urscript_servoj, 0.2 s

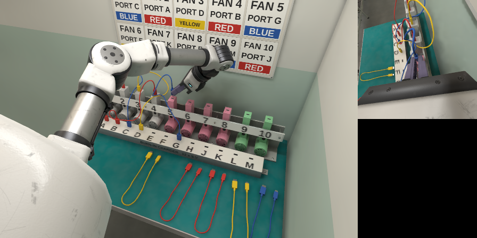R joints -20 109 117 66 95 104 49, 867 54 189, -3 70 -71, 100 4 0, 7. Torso joints 644. Base. Camera 186 -261 691, 69 31 -65, 40 -92 -1
servoj([-0.3462, 1.9027, 2.0469, 1.1582, 1.6511, 1.8206, 0.8626])
rq_move(239)
set_torso([0.644])
set_base([0.000, 0.000, 0.0000])

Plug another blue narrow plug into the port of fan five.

servoj([-0.3463, 1.8976, 2.0477, 1.1550, 1.6512, 1.8173, 0.8644])
rq_move(255)
